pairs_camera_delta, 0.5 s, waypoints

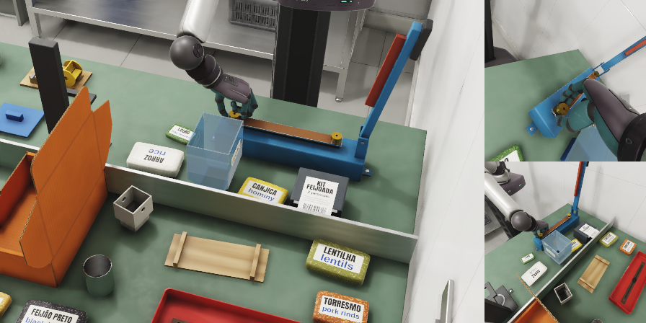R -19 -121 1712, -2 70 71, 99 -10 12, 30, tips 15 24 125, 23 69 126, 6 69 125, -10 41 66, -21 39 59. Base. Camera 2055, 4 -70 -71

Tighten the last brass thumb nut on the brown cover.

position x=+0 y=+0 z=+0 grip=-24 thumb thumb_x=+0 thumb_y=+6 thumb_z=+0 index index_x=+0 index_y=-9 index_z=+0 middle middle_x=+0 middle_y=-8 middle_z=+0 ring ring_x=+0 ring_y=+0 ring_z=-1 little little_x=+1 little_y=+0 little_z=+0 | base forward=+0 left=+0 turn_left=+0.0
